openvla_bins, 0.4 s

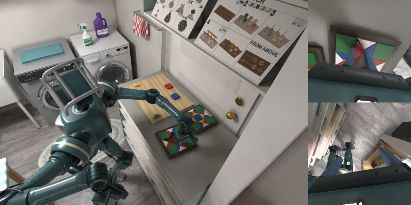R -179 376 729, 0 70 71, -19 70 -69, 110. L 189 263 1204, 0 69 72, -90 31 -30, 29. Base. Camera 1099, 0 -70 -72

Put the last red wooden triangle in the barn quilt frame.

128 128 128 128 128 128 255 128 134 134 128 129 129 62 128 128 128
